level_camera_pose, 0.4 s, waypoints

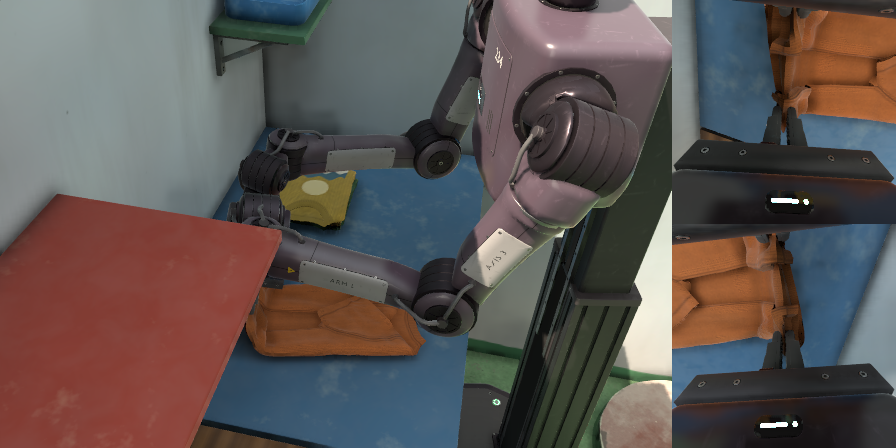R -139 884 957, -16 99 0, -99 -16 0, 4. L -139 885 844, -16 99 0, 99 16 0, 7. Base. Camera 987, 1 64 77, 100 -2 0
R465721489484599500401484500004 L465721461484599500599516500007 B500500500

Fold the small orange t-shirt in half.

R467720489483599500401483500000 L467720461483599500599517500005
